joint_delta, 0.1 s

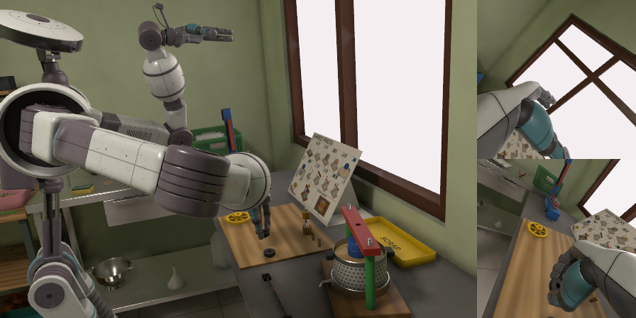R joints 83 62 -99 116 65 -35 8, 574 -178 69, 4 0 -100, 60 80 2, 26, tips 22 32 153, 33 75 155, 9 81 155. L joints 74 16 -16 134 17 -110 112, 611 95 721, 71 -69 -17, -69 -72 3, 119, tips 21 14 152, 30 -130 154, 6 -130 154. Torso joints 556. Base. Camera 109 -1245 631, 35 90 -26, 92 -38 -11

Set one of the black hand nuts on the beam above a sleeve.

R527531510518539512409485t500510498i499494498m500494498 L499500499500499500500500i500500500m500500500
